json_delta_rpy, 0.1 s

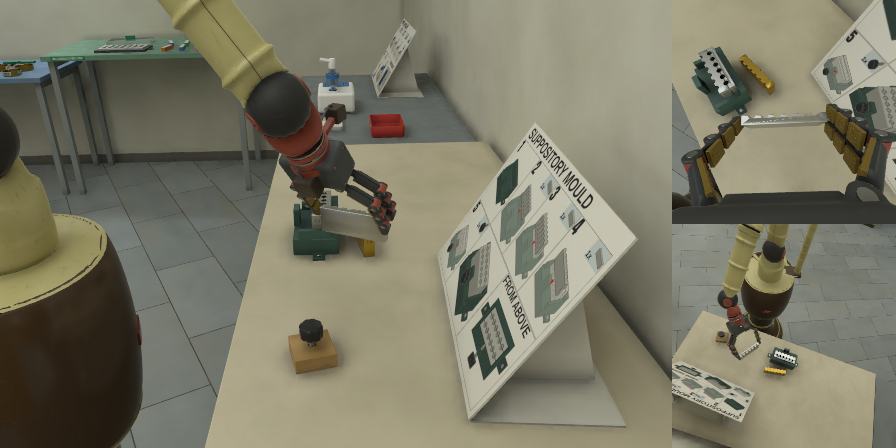R 570 -107 1023, 48 36 -80, 65 -76 5, 120. Base. Camera 280 -896 1426, 28 85 -45, 94 -33 -2

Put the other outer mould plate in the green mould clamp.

{"arm": {"position": {"x": -1.2, "y": 15.1, "z": 0.2}, "rotation": {"roll": 0.5, "pitch": -0.3, "yaw": -4.2}, "grip": 0.82}}
